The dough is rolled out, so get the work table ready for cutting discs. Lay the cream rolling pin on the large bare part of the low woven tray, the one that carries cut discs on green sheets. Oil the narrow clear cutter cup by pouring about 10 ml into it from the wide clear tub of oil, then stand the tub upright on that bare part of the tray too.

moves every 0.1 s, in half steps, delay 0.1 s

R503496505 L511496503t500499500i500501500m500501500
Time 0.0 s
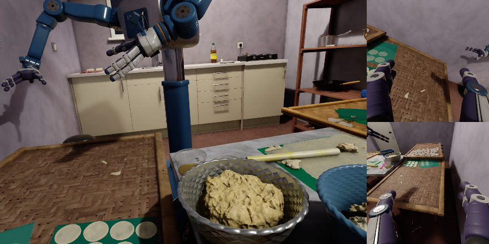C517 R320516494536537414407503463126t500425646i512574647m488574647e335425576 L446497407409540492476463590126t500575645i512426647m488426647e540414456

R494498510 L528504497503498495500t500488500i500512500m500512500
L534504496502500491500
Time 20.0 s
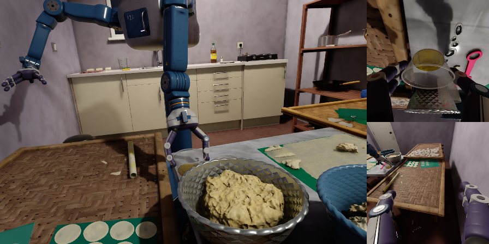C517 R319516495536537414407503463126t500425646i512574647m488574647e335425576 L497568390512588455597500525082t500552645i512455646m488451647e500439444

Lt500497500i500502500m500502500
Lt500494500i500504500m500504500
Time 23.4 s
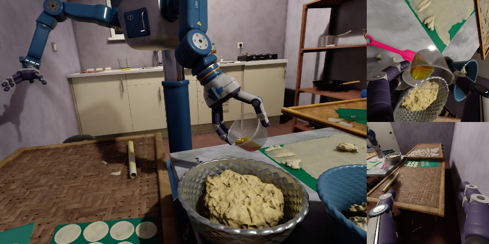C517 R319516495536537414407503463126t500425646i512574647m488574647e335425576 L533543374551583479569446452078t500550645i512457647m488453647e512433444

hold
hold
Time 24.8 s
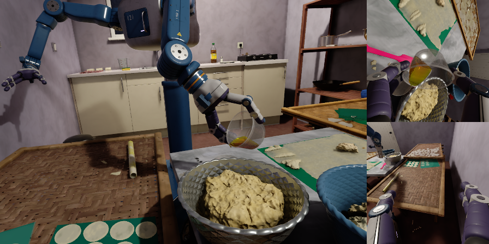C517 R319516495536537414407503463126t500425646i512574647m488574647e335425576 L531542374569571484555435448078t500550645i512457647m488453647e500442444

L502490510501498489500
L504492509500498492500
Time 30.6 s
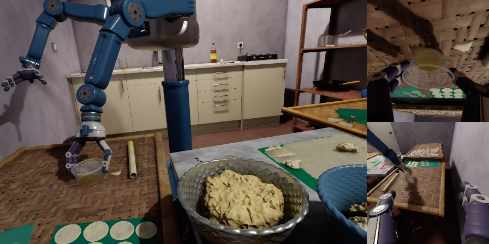C517 R319516495536537414407503463126t500425646i512574647m488574647e335425576 L419577400497590456600501496078t500550645i512457647m488453647e454457465

L512494514498498500500
hold
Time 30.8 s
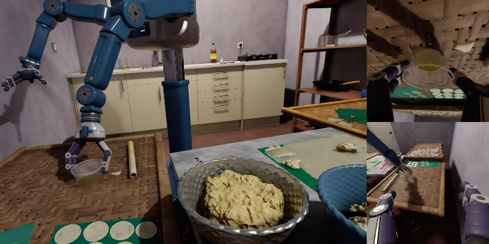C517 R319516495536537414407503463126t500425646i512574647m488574647e335425576 L419577400497590456600501497078t500550645i512457647m488453647e454458465

L512492514498500500500
hold
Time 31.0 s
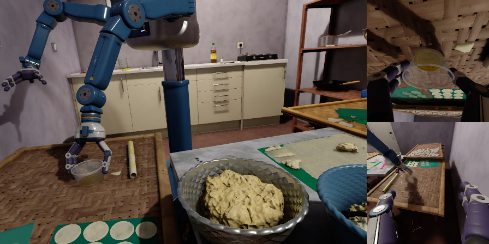C517 R319516495536537414407503463126t500425646i512574647m488574647e335425576 L419577400497590456600501497078t500550645i512457647m488453647e454458465

hold
hold
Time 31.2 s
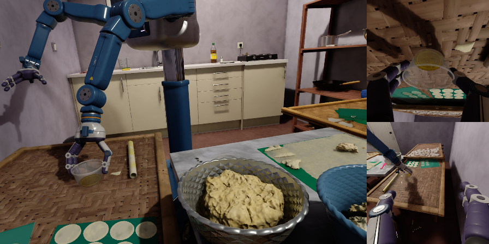C517 R319516495536537414407503463126t500425646i512574647m488574647e335425576 L419577400497590456600502496078t500550645i512457647m488453647e454458465

hold
Li500503500m500503500
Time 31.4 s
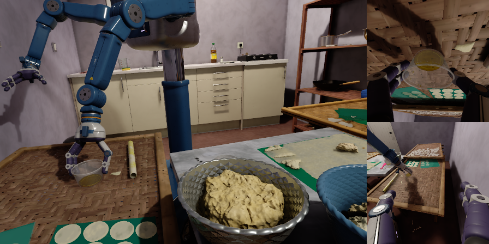C517 R319516495536537414407503463126t500425646i512574647m488574647e335425576 L419577400497590456600502496078t500550645i512457647m488453647e454458465

Lt500499500i500501500m500501500
Lt500501500i500499500m500499500
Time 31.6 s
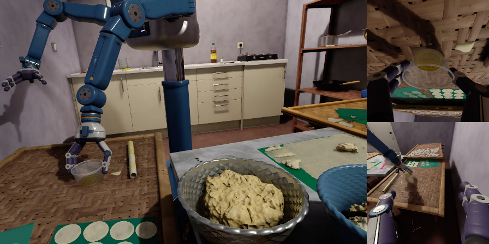C517 R319516495536537414407503463126t500425646i512574647m488574647e335425576 L419577400497590456600502497078t500550645i512457647m488453647e454458465

Lt500503500i500497500m500497500
Lt500505500i500495500m500495500
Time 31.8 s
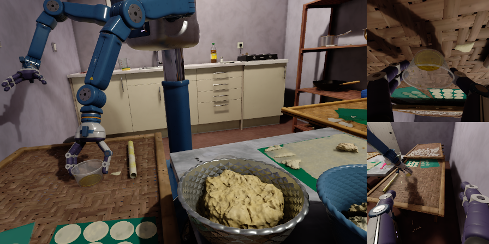C517 R319516495536537414407503463126t500425646i512574647m488574647e335425576 L419577400497590456600502497081t500551645i512455647m488451647e454458465

Lt500517500i500481500m500484500
Lt500519500i500480500m500484500
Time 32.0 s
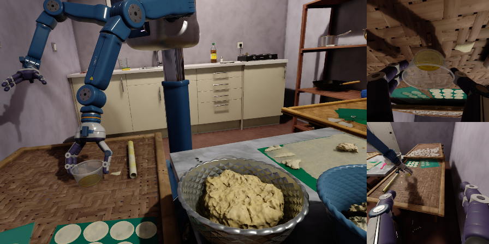C517 R319516495536537414407503463126t500425646i512574647m488574647e335425576 L419577400497590456600502497093t500557645i512449647m488446647e454458465

Lt500511501i500484500m500486500
Lt500505500i500491499m500492499
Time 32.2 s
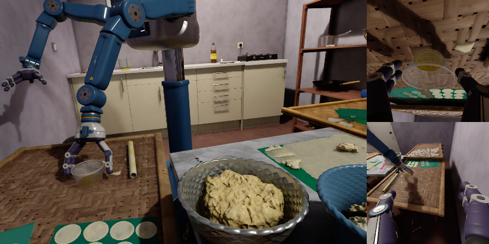C517 R319516495536537414407503463126t500425646i512574647m488574647e335425576 L419577400497590456600502497117t500569646i512436647m488435647e454458465

Lt500502500
hold
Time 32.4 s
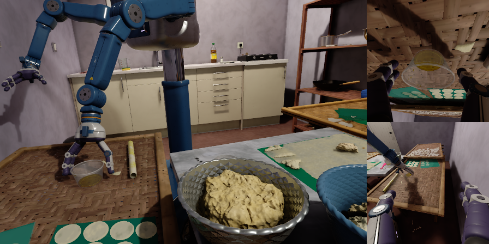C517 R319516495536537414407503463126t500425646i512574647m488574647e335425576 L419577400497590456600502497121t500570646i512432647m488432647e454458465

Lt500501500m500499500
Lt500499500i500499500
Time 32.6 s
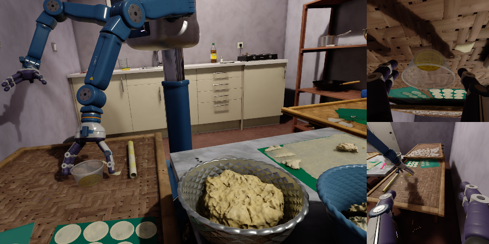C517 R319516495536537414407503463126t500425646i512574647m488574647e335425576 L419577400497590456600502497123t500571646i512432646m488431646e454458465

L512486514t500499500
L512478515
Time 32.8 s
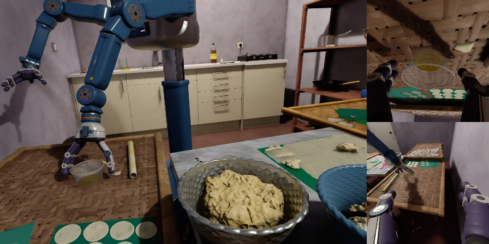C517 R319516495536537414407503463126t500425646i512574647m488574647e335425576 L419577400497590456600502497122t500570646i512431646m488431646e454457465

L512470515498498500500
L513462517
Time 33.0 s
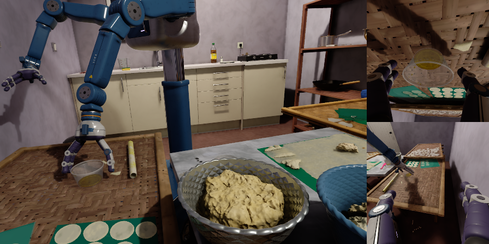C517 R319516495536537414407503463126t500425646i512574647m488574647e335425576 L419575401497590456600501496122t500570646i512431646m488431646e453454464

L512456522
L513450526
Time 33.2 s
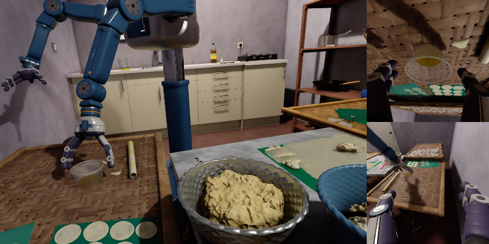C517 R319516495536537414407503463126t500425646i512574647m488574647e335425576 L419571402497590456600501496122t500570646i512431646m488431646e452449464

L514444531
L513442536
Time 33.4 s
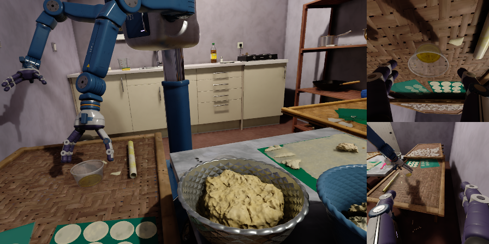C517 R319516495536537414407503463126t500425646i512574647m488574647e335425576 L419565404497590456600501496122t500570646i512431646m488431646e451442465

L514442538
L514448538
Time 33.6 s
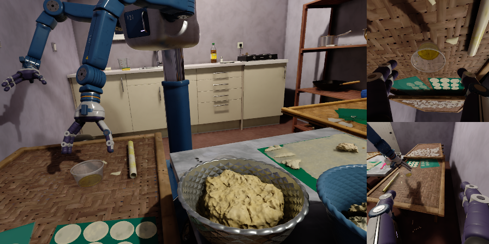C517 R319516495536537414407503463126t500425646i512574647m488574647e335425576 L419559407497590456600501496122t500570646i512431646m488431646e450435466

L512460532
L513472526
